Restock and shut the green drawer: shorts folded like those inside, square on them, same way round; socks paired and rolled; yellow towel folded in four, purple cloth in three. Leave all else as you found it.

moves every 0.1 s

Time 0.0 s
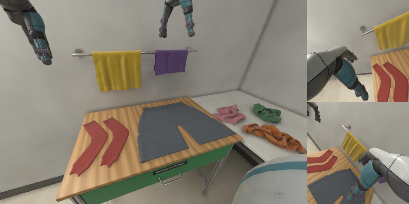C529 R522492379500600500435500576119t521486652i530630654m506630655e633487318 L410510350500600501565501424119t522514652i530370654m506370654e374498235 E459530

hold
E490506
E465522
E432544
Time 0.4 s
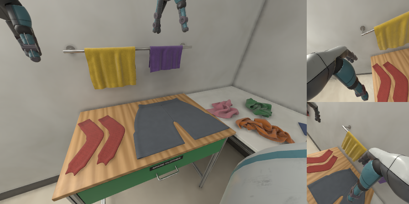C532 R510491380500600500430500571119t521486652i530630654m506630655e626486328 L401509343499600501571501429119t522514652i530370654m506370654e374497226 E455532

E402564
E385574
E387573
E407560
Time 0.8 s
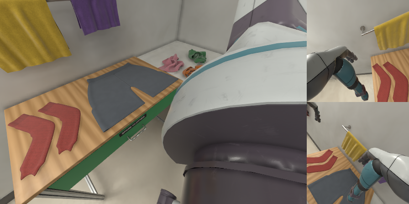C549 R441485372500600500405500532119t521486652i530630654m506630655e569481377 L361503290499600500595501468119t522514652i530370654m506370654e388491173 E428549

E442538
hold
hold
hold
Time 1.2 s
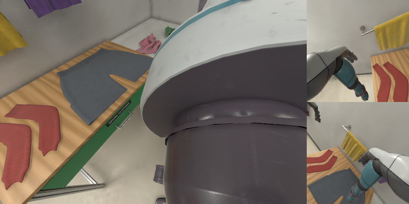C555 R422484364500600500402500518119t521486652i530630654m506630655e547479387 L354502271499600500598501482119t522514652i530370654m506370654e398489159 E420555

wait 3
E501500
E514498
E539493
E571488
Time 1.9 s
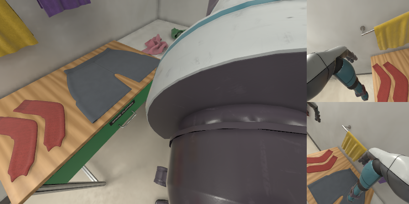C554 R433484370500600500403500526119t521486652i530630654m506630655e560479382 L358502283499600500597501474119t522514652i530370654m506370654e392490168 E425554

E603483
E629479
E648476
E657475
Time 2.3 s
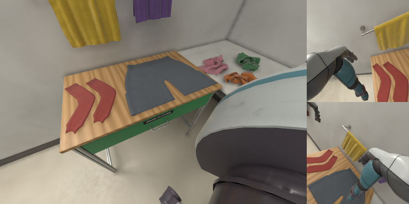C549 R514485383500600500431500572119t521486652i530630654m506630655e628481328 L404504348500600501569501428119t522514652i530370654m506370654e374491232 E456549

E656475
E645477
E624480
E596484
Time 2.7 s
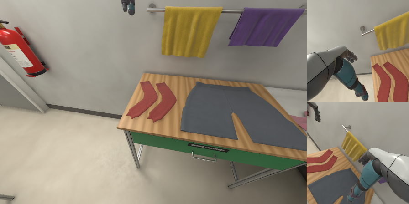C543 R597487347500600500485500599119t521486652i530630654m506630655e660482236 L487505381500600501515501401119t522514652i530370654m506370654e396493303 E491544

E561490
hold
hold
hold
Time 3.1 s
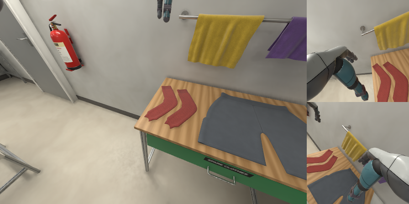C542 R614488331500600500500500600119t521486652i530630654m506630655e659483212 L510506381500600501500501400119t522514652i530370654m506370654e408493317 E500542

hold
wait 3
B497498498
B491495494
B482490489
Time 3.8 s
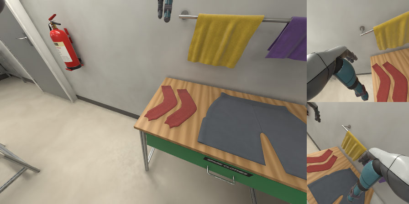C542 R614488330500600499500501600119t521486652i530630654m506630655e660483210 L511506381500600500500500400119t522514652i530370654m506370654e409493317 E500542

B473485483
B465481478
B458477473
B451474470
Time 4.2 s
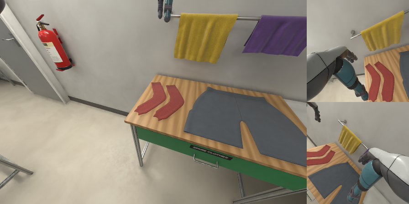C542 R614488330500600499500501600119t521486652i530630654m506630655e659483211 L511506381500600501500501400119t522514652i530370654m506370654e409493317 E500542

B446471467
B443470464
B440468462
B438468461
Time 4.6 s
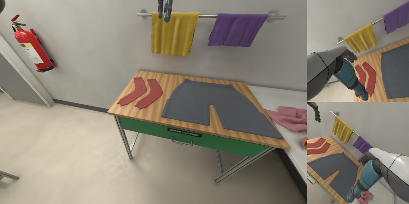C542 R614488330500600499500501600119t521486652i530630654m506630655e659483211 L511506381500600501500501400119t522514652i530370654m506370654e409493317 E500542

B438467461
B439468462
B442469464
B446471466
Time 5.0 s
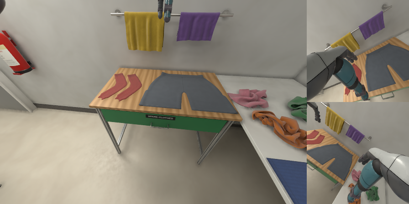C542 R614488330500600500500500600119t521486652i530630654m506630655e659483211 L511506381500600501500501400119t522514652i530370654m506370654e408493318 E500542

B450474468
B456477472
B463480477
B471484482
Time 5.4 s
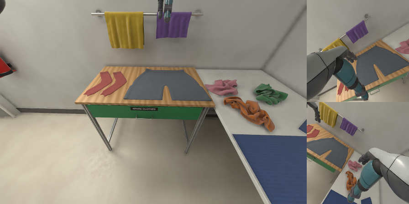C542 R614488330500600500500500600119t521486652i530630654m506630655e659483212 L511505381500600501500501400119t522514652i530370654m506370654e408493318 E500542

B479488486
B488493492
hold
hold
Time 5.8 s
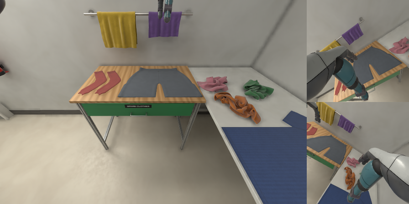C542 R614488330500600500500500600119t521486652i530630654m506630655e658483212 L511506381500600501500501400119t522514652i530370654m506370654e408493318 E500542

hold
hold
hold
hold
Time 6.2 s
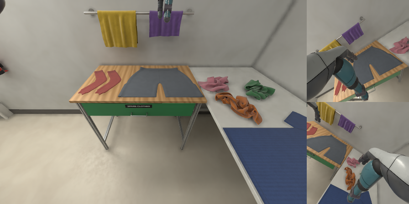C542 R614488330500600499500501600119t521486652i530630654m506630655e659483211 L511506381500600501500501400119t522514652i530370654m506370654e409493317 E500542

hold
hold
hold
hold
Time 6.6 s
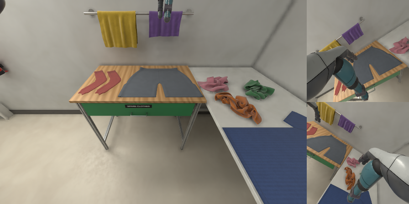C542 R614488330500600500500500600119t521486652i530630654m506630655e659483211 L511506381500600501500501400119t522514652i530370654m506370654e409493318 E500542

L495517494503500500500t500499500i500501500m500501500
L490535488506500500500t500496501i500504501m500504500
L486544486507500500500t500493501i500507501m500508500e469523496
L485543488507500500500t500491501i500509501m500510500e471522495
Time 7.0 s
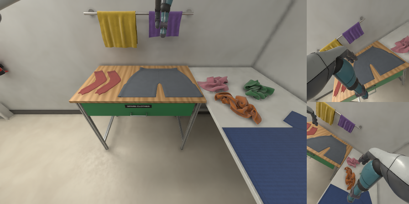C542 R614488330500600500500500600119t521486652i530630654m506630655e659483211 L507517377500600508500508400115t522510653i530375655m506374654e400500317 E500542

L486544490507500500500t500490500i500510500m500511500e474522495
L487543490507500500500t500489500i500510500m500511500e475521494
L488543491507500500500t499489500i500510500m500511500
L487543492507500500500t500489500i500510500m500511500
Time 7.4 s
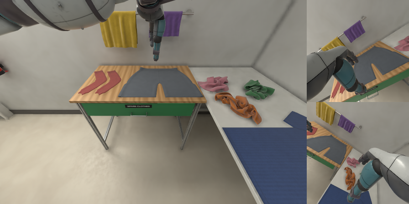C542 R614488330500600500500500600119t521486652i530630654m506630655e659483211 L501536374500598520500520402088t522497653i530388655m506388654e389509314 E500542

L487544493506500500500t500489500i500511500m500511500
L487544493506500500500t500489500i500511500m500511500e481524494
L487545494507500500500t500489500i500511500m500511500e482522493
Re500500500 L488544495507500500500t500490500i500511500m500511500e484524493
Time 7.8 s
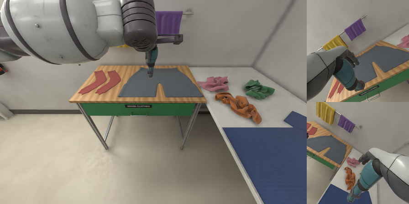C542 R614488330500600500500500600119t521486652i530630654m506630655e659483211 L497552371500596528500528404065t521485653i530400655m506400654e381520312 E500542

L488544496507500501500t500491500i500511500m500511500e484526494
L488543496507500500500t500491500i500511500m500511500e487528494
L487545496507500500500t500491500i500506500m500505500e487528493
L487546497507500500500t500491500i500506500m500505500e489529493
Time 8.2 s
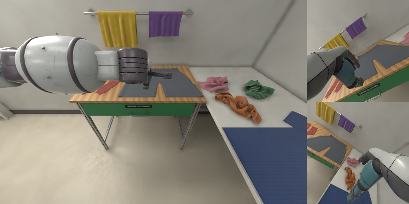C542 R614488330500600499500501600119t521486652i530630654m506630655e659483211 L491573370500592539500539408037t521472653i530414655m506414655e375532309 E500542

L488544498508500500500t500499499i500504499e490528493
L488546497507500500500t501490498i500511498m500507499e489530492
L488545498507500500500t500499500i500501500m500502500e489530491
L488545499508500500500t500497500i500501500m500501500e491530491
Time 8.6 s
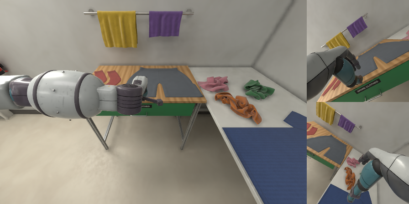C542 R614488330500600500500500600119t521486652i530630654m506630655e659483211 L485592370500587549500549413023t522464652i530422654m506419654e371544306 E500542

L488547498508500500500t500490498i500504499m500503499e493530491
L488546499507500500500t500501500i500498500m500499500e494529491
L488545500507500500500e495528491
L488546502506500500500t499507502e496528491
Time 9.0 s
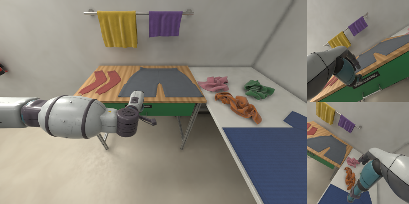C542 R614488330500600500500500600119t521486652i530630654m506630655e659483211 L481608370500582557500557418020t522461652i530422654m506420654e368556302 E500542

L488546505506500500500e497527491
L488546507506500500500e500527492
L489546509506500500500e502525494
L489546511506500500500e504525495
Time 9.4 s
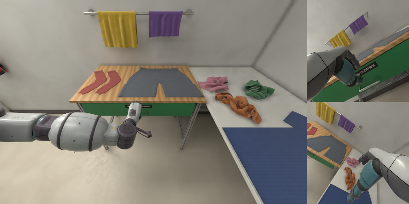C542 R614488330500600500500500600119t521486652i530630654m506630655e659483211 L476630373500576565500565424028t521467653i530418654m506418654e368567299 E500542

L489547512506500500500e505524496
L489544511506500500500e506522497
L493527507
L498509502
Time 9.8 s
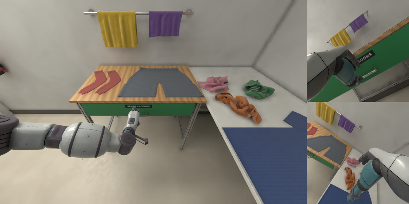C542 R614488330500600500500500600119t521486652i530630654m506630655e659483211 L471647378500571571500571429028t521467653i530418654m506418654e371576297 E500542

hold
hold
hold
hold
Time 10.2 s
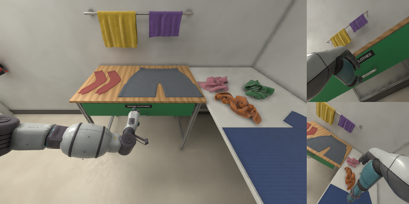C542 R614488330500600500500500600119t521486652i530630654m506630655e659483211 L471647378500571571500571429028t521467653i530418654m506418654e371576298 E500542

L500508509
L500517517
L500519519e510506506
L499516517e508504505
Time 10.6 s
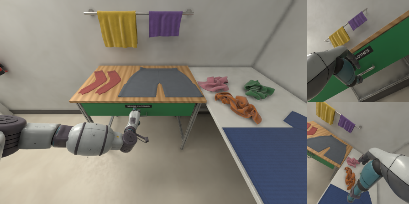C542 R614488330500600500500500600119t521486652i530630654m506630655e659483211 L471653384500571571500571429028t521467653i530418654m506418654e374579299 E500542

L500513513e507504504
L500511510
L500507507
L500505504
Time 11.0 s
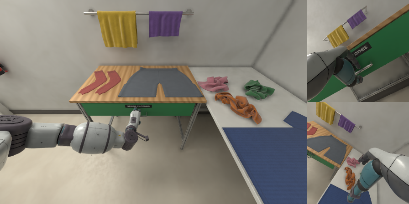C542 R614488330500600500500500600119t521486652i530630654m506630655e659483211 L471657388500571571500571429028t521467653i530418654m506418654e376580300 E500542

L500502502
hold
hold
Lt500495499i500502500m500503500
Lt500493499i500504500m500504500
